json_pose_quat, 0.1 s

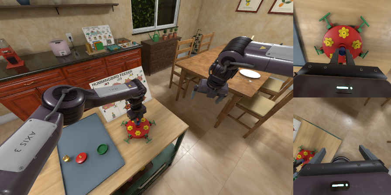R 549 -341 283, 27 -11 -96, -38 -92 -1, 110. L 577 20 78, 0 0 -100, 56 -83 0, 21. Base. Camera 141 -8 674, 75 -5 -66, -7 -100 0
{"right": {"position": [0.549, -0.341, 0.283], "rotation": [0.026, 0.970, -0.195, 0.145], "gripper": 0.110}, "left": {"position": [0.577, 0.020, 0.078], "rotation": [0.001, -0.956, -0.293, 0.000], "gripper": 0.021}, "base": [0.000, 0.000, 0.000]}

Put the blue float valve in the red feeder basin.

{"left": {"position": [0.578, 0.020, 0.068], "rotation": [0.001, -0.956, -0.292, 0.000], "gripper": 0.017}}
